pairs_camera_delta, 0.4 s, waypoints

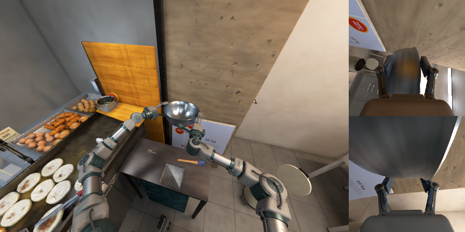R 146 19 732, 24 -59 77, 22 -74 -63, 67. L -52 -56 819, 83 -31 46, -4 -86 -50, 66. Base. Camera 1592, 0 -74 -67

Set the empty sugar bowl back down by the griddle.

R: position x=-20 y=-3 z=+1 rotation rx=+0.9 ry=-3.1 rz=-0.1 grip=-9 | L: position x=+15 y=+3 z=-7 rotation rx=-1.8 ry=+3.5 rz=-1.1 grip=-8 | base forward=+15 left=+115 turn_left=+6.2
